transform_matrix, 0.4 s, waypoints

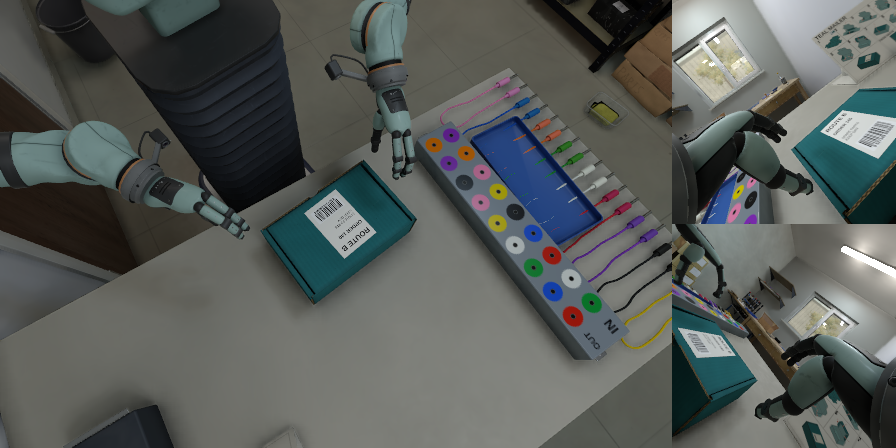R 448 -191 170, 54 23 -81, 75 31 59, 67, tips 13 0 104, 18 80 105, 4 79 105. L 510 89 143, 28 -30 -91, -92 19 -34, 66, tips 12 0 105, 18 -79 106, 3 -79 106. Base. Camera 704 -182 697, -27 22 -94, 64 77 0
right matrix: -0.387 0.746 0.542 0.448 0.922 0.311 0.229 -0.191 0.002 0.589 -0.808 0.170; gripper: 0.067; thumb: 0.013 0.000 0.104; index: 0.018 0.080 0.105; middle: 0.004 0.079 0.105
left matrix: -0.280 -0.919 0.277 0.510 -0.933 0.192 -0.304 0.089 0.226 -0.343 -0.912 0.143; gripper: 0.066; thumb: 0.012 0.000 0.105; index: 0.018 -0.079 0.106; middle: 0.003 -0.079 0.106
base: 0.000 0.000 0.000

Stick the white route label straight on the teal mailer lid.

right matrix: -0.386 0.747 0.542 0.448 0.922 0.310 0.230 -0.193 0.004 0.589 -0.808 0.171; gripper: 0.070; thumb: 0.013 -0.002 0.104; index: 0.018 0.081 0.105; middle: 0.004 0.081 0.105
left matrix: -0.339 -0.877 0.340 0.515 -0.932 0.264 -0.248 0.138 0.128 -0.401 -0.907 0.152; gripper: 0.070; thumb: 0.013 0.002 0.105; index: 0.018 -0.081 0.106; middle: 0.003 -0.080 0.106
